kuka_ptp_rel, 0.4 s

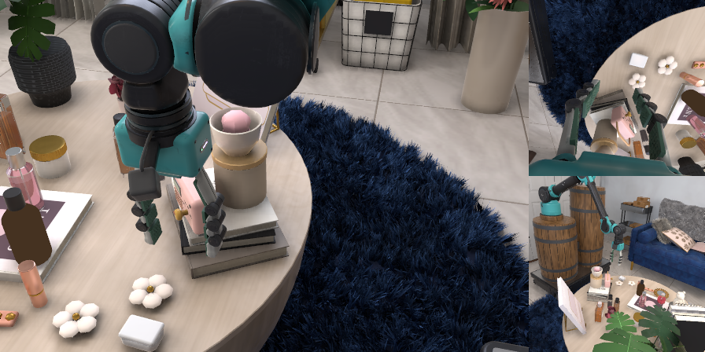R joints -95 65 148 -3 91 97, 165 662 164, 6 -1 -100, 5 100 0, 65. Camera -276 447 606, 78 20 -60, 24 -97 -1

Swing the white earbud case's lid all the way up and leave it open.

PTP_REL {A1 -2.70, A2 10.63, A3 -3.65, A4 -0.73, A5 0.41, A6 3.23}
